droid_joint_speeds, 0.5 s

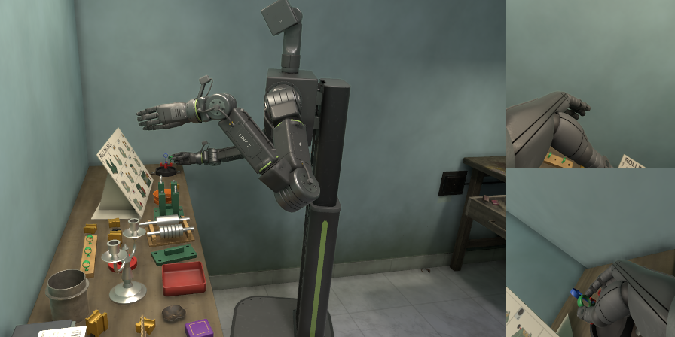R joints 2 28 1 66 -27 26 149, 561 -362 76, 69 72 3, 72 -68 -13, 8, tips 12 24 105, 13 53 106, 5 37 57, -9 35 51, -18 34 45. L joints -19 50 54 138 71 -60 85, 421 360 443, 63 -71 -31, -75 -67 1, 81, tips 13 10 103, 18 -89 104, 3 -90 105, -11 -90 102, -24 -88 86. Torso joints 800. Base. Camera 106 1467 689, 4 -94 -33, -100 -5 5

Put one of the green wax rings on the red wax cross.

[0.02, 0.00, -0.03, -0.05, 0.04, 0.02, 0.05, 1.00, 0.000, 0.000, 0.000, 0.000, 0.000, 0.000, 0.000, 0.000, 0.000, 0.000, 0.000, 0.000, 0.000, 0.000, 0.000, 0.00, 0.00, 0.00, 0.00, 0.00, 0.00, 0.00, 0.00, 0.000, 0.000, 0.000, 0.000, 0.000, 0.000, 0.000, 0.000, 0.000, 0.000, 0.000, 0.000, 0.000, 0.000, 0.000, 0.000, 0.000, 0.000, 0.000]
